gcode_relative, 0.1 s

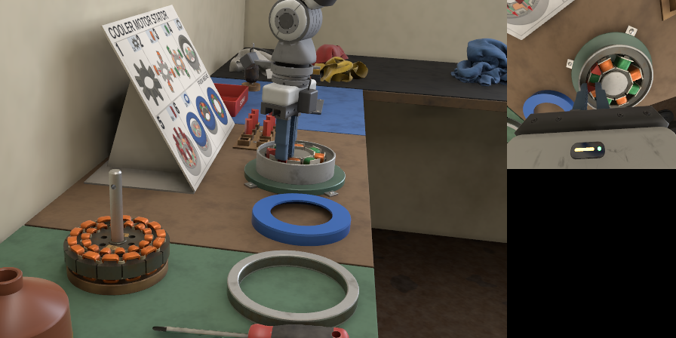R 535 -223 62, 1 0 -100, -49 -87 0, 14. Camera 581 747 382, 1 -94 -34, -100 -2 5

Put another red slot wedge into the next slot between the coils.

G91 G1 X0.0 Y0.0 Z0.0 A0.0 B0.0 C0.0 S28.8
